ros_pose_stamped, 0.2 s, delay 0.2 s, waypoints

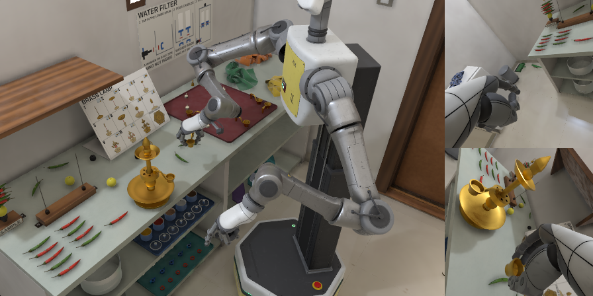R 488 -108 168, 1 -35 -94, 100 0 1, 28, tips 15 28 134, 26 71 135, 7 73 135, -11 47 60. L 426 497 232, -5 3 -100, -98 -18 4, 0, tips 27 -85 102, 31 -119 131, 6 -43 70, -11 -41 64. Base. Camera 601 1301 1189, -14 -79 -60, -99 16 2
right_pose: {position: {x: 0.4878, y: -0.1076, z: 0.1682}, orientation: {x: 0.697, y: 0.695, z: -0.123, w: 0.128}}
right_gripper: {position: 0.0276}
right_thumb: {thumb_x: 0.0149, thumb_y: 0.0278, thumb_z: 0.1337}
right_index: {index_x: 0.0255, index_y: 0.0707, index_z: 0.1347}
right_middle: {middle_x: 0.0065, middle_y: 0.0726, middle_z: 0.1354}
right_ring: {ring_x: -0.0108, ring_y: 0.0470, ring_z: 0.0603}
left_pose: {position: {x: 0.4262, y: 0.4968, z: 0.2318}, orientation: {x: 0.766, y: -0.642, z: -0.026, w: 0.005}}
left_gripper: {position: 0.0000}
left_thumb: {thumb_x: 0.0272, thumb_y: -0.0852, thumb_z: 0.1019}
left_index: {index_x: 0.0314, index_y: -0.1185, index_z: 0.1314}
left_middle: {middle_x: 0.0056, middle_y: -0.0433, middle_z: 0.0702}
left_ring: {ring_x: -0.0106, ring_y: -0.0407, ring_z: 0.0638}
base: {forward: 0.0000, left: 0.0000, turn_left: 0.000}

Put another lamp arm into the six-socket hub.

right_pose: {position: {x: 0.5049, y: 0.0010, z: 0.1782}, orientation: {x: 0.695, y: 0.697, z: -0.122, w: 0.128}}
right_gripper: {position: 0.0120}
right_thumb: {thumb_x: 0.0139, thumb_y: 0.0498, thumb_z: 0.1267}
right_index: {index_x: 0.0245, index_y: 0.0617, index_z: 0.1317}
right_middle: {middle_x: 0.0065, middle_y: 0.0606, middle_z: 0.1304}
right_ring: {ring_x: -0.0107, ring_y: 0.0470, ring_z: 0.0603}
left_pose: {position: {x: 0.4258, y: 0.4960, z: 0.2321}, orientation: {x: 0.763, y: -0.646, z: -0.026, w: 0.004}}
left_thumb: {thumb_x: 0.0269, thumb_y: -0.0847, thumb_z: 0.1027}
left_index: {index_x: 0.0312, index_y: -0.1179, index_z: 0.1314}
left_middle: {middle_x: 0.0054, middle_y: -0.0428, middle_z: 0.0692}
left_ring: {ring_x: -0.0106, ring_y: -0.0406, ring_z: 0.0645}
base: {forward: 0.0001, left: 0.0000, turn_left: 0.000}
